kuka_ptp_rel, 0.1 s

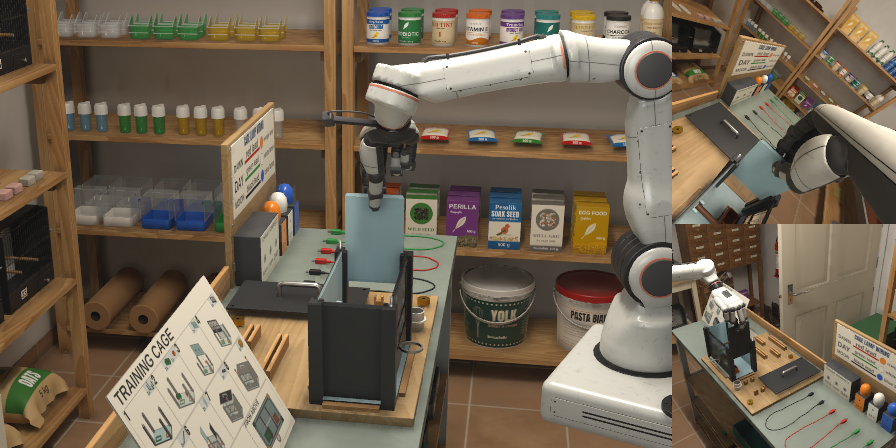R joints -31 1 100 -73 97 66, 552 110 315, 5 -9 -99, 54 -83 11, 0, tips 25 58 175, 33 80 178, 10 76 176, -15 61 79, -31 59 73. Torso joints 516. Base. Camera -323 1701 889, 49 -81 -32, -86 -52 -1

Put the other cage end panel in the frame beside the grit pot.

PTP_REL {A1 0.00, A2 0.51, A3 1.91, A4 0.57, A5 -2.26, A6 2.66}
GRIP(0.1)
